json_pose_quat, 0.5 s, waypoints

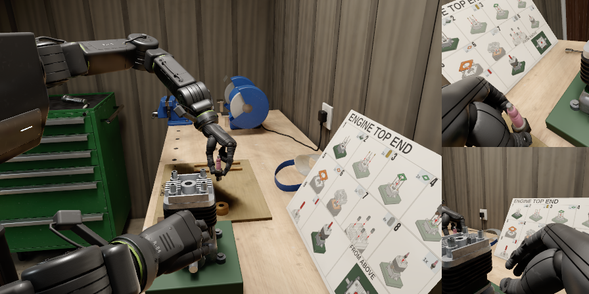R 481 -98 175, -18 76 -63, 79 49 36, 11, tips 13 27 105, 18 51 105, 3 51 105, -10 52 102, -23 53 92. L 482 216 134, -8 -36 -93, -98 21 1, 8, tips 13 -26 105, 13 -54 105, 5 -38 53, -9 -35 48, -18 -35 43. Base. Camera 625 -479 462, -18 92 -35, 98 18 -4
{"right": {"position": [0.481, -0.098, 0.175], "rotation": [0.265, -0.373, -0.821, -0.342], "gripper": 0.011, "thumb": [0.013, 0.027, 0.105], "index": [0.018, 0.051, 0.105], "middle": [0.003, 0.051, 0.105], "ring": [-0.010, 0.052, 0.102], "little": [-0.023, 0.053, 0.092]}, "left": {"position": [0.482, 0.216, 0.134], "rotation": [0.148, 0.617, -0.764, 0.116], "gripper": 0.008, "thumb": [0.013, -0.026, 0.105], "index": [0.013, -0.054, 0.105], "middle": [0.005, -0.038, 0.053], "ring": [-0.009, -0.035, 0.048], "little": [-0.018, -0.035, 0.043]}, "base": [0.000, 0.000, 0.000]}

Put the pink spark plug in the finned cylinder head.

{"right": {"position": [0.482, -0.098, 0.175], "index": [0.018, 0.051, 0.106], "ring": [-0.010, 0.051, 0.102], "little": [-0.023, 0.054, 0.092]}, "left": {"position": [0.470, 0.121, 0.211], "rotation": [0.130, 0.731, -0.656, 0.140], "gripper": 0.000, "thumb": [0.014, -0.042, 0.099], "index": [0.015, -0.038, 0.099], "ring": [-0.009, -0.036, 0.047]}}
